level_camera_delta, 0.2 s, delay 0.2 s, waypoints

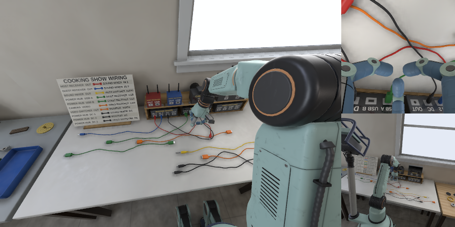R 141 524 439, -17 99 -1, -98 -17 9, 17, tips 0 -17 133, 14 8 133, -14 8 133. Base. Head -8 45. Camera 596, 0 71 71, 100 0 0

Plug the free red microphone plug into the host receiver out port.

R540500491496467504499t500500500i501501500m499500500 B500500500 E500500
